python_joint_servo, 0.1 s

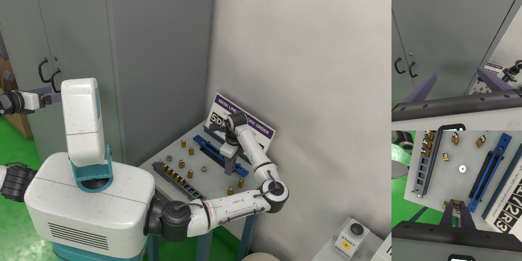R joints 83 59 -78 95 -93 96 -37, 481 -341 87, 0 -1 -100, 95 -30 0, 19. L joints 32 73 29 142 93 -81 -126, 392 256 403, 85 -38 -37, -26 -90 34, 128. Torso joints 357. Base. Camera -614 -406 1405, 68 13 -72, 24 -97 5
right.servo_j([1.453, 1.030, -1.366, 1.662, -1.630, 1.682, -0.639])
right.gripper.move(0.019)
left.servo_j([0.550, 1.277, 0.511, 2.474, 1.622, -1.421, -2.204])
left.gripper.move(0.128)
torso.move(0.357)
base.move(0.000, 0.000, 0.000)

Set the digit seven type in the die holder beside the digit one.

right.servo_j([1.445, 1.011, -1.360, 1.796, -1.610, 1.688, -0.425])
right.gripper.move(0.000)
left.servo_j([0.551, 1.276, 0.511, 2.474, 1.621, -1.421, -2.205])
